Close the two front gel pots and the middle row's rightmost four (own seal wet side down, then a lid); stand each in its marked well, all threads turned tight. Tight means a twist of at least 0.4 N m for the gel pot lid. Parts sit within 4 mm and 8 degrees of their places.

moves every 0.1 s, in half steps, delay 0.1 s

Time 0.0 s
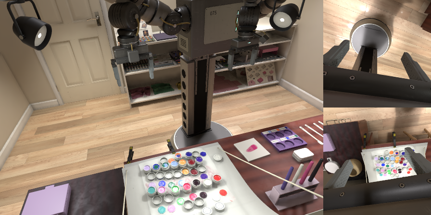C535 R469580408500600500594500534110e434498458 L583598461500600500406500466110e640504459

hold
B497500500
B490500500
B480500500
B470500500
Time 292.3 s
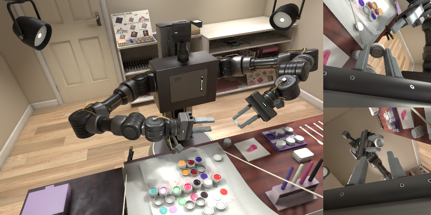C535 R535623391599512511487599503041e407621407 L560628396426565483440446558030e650590461

R477518517416506500500 L488530508516500428500
R478516518416506500500 L488528508515500430500
R480518517418508498500 L488528508515500430500
R481518518419508500500 L490528508515500430500
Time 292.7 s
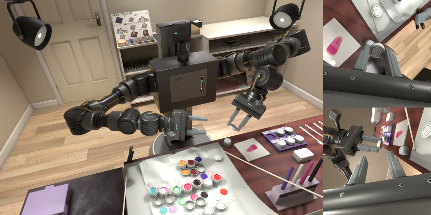C535 R531626394599514500487588454041e402621410 L559633397459591491421470554030e632574455

R483518519419508500500 L490528508515500433500e316436479
R483516522418508498500 L490530508510500447500
R483516522418506498500 L490534505504500471500
R484516521416506500500 L493530502502500491500
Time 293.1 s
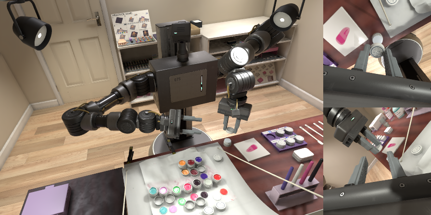C535 R527630398599509487484550415041e397625414 L557639399499600499415499552030e599561450

R487514520419508500500e483534519 L497518500
R488510519436506499500
R492504512466504499500
hold
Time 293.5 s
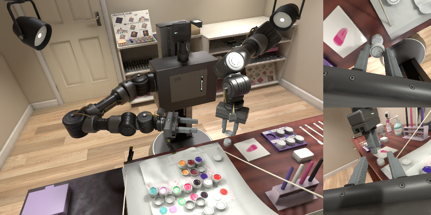C535 R524632402598500480480504402041e393631418 L556642399500600500415500552030e596562448

hold
R500500500500498500500
hold
hold
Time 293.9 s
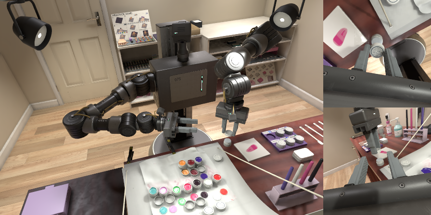C535 R524632402598500480480502402041e393632418 L556642399500600500415500552030e596562448

L501510501488500495500
L501520501474500490500
L499524501468500487500
L499524501470500489500
